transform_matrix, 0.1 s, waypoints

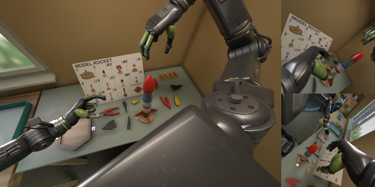R 325 -277 441, -1 1 -100, 21 98 1, 67, tips 15 6 125, 23 87 126, 7 88 126, -10 40 66, -21 39 60. L 342 -17 270, -40 -89 -21, -91 41 0, 64, tips 15 -7 125, 24 -86 126, 6 -86 125, -10 -41 66, -22 -39 60. Base. Camera 81 -41 673, 46 -31 -83, -56 -83 0
right matrix: -0.977 0.214 -0.007 0.325 0.214 0.977 0.012 -0.277 0.010 0.010 -1.000 0.441; gripper: 0.067; thumb: 0.015 0.006 0.125; index: 0.023 0.087 0.126; middle: 0.007 0.088 0.126; ring: -0.010 0.040 0.066; little: -0.021 0.039 0.060
left matrix: -0.087 -0.910 -0.404 0.342 -0.190 0.414 -0.890 -0.017 0.978 -0.001 -0.209 0.270; gripper: 0.064; thumb: 0.015 -0.007 0.125; index: 0.024 -0.086 0.126; middle: 0.006 -0.086 0.125; ring: -0.010 -0.041 0.066; little: -0.022 -0.039 0.060
base: 0.000 0.000 0.000

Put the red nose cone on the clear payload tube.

right matrix: -0.958 0.287 -0.002 0.342 0.287 0.958 0.003 -0.300 0.003 0.002 -1.000 0.440; thumb: 0.015 0.005 0.125; index: 0.024 0.088 0.126; little: -0.022 0.039 0.059
left matrix: -0.088 -0.909 -0.408 0.342 -0.190 0.417 -0.889 -0.017 0.978 -0.001 -0.209 0.270; index: 0.024 -0.087 0.126; little: -0.021 -0.039 0.060
base: 0.000 -0.001 0.000
